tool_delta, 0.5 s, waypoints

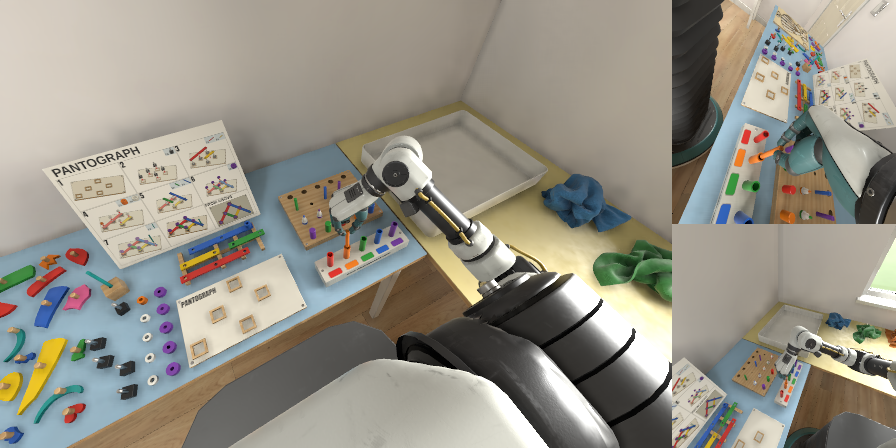R 32 532 352, 0 100 0, -97 0 -24, 1, tips 15 34 124, 17 55 125, 6 45 67, -10 41 59, -22 41 54. Base. Head -29 54. Camera 702, 1 82 57, 100 -1 0

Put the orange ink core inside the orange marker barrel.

R500500511500500500499t501504499i501496499m500500500r500500500l500500500 E500500
